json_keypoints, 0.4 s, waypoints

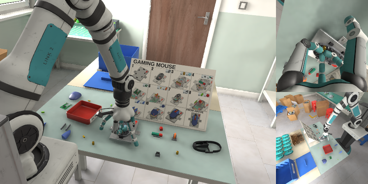R 468 -152 26, 0 0 -100, 96 -29 0, 5, tips 0 -9 132, 89 -29 145, 6 9 132, -6 9 132, -95 -31 143. Base. Camera -242 -345 659, 85 16 -50, 22 -97 7
{"arm": {"points": [468.2, -151.4, 146.4, 456.5, -148.0, 26.4, 480.2, -155.2, 26.4], "thumb": [0.0, -9.2, 132.4], "index": [89.3, -28.6, 144.8], "middle": [6.2, 9.2, 132.3], "ring": [-6.3, 8.8, 132.1], "little": [-95.1, -31.2, 143.1]}, "base": [0.0, 0.0, 0.000]}

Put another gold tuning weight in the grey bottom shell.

{"arm": {"points": [468.3, -150.9, 146.2, 455.3, -147.2, 26.2, 481.9, -154.9, 26.2], "thumb": [0.0, -11.0, 132.5], "index": [89.9, -29.1, 144.6], "middle": [6.7, 10.3, 132.4], "ring": [-6.9, 9.8, 132.2], "little": [-96.6, -31.7, 142.6]}, "base": [-0.1, 0.1, 0.000]}
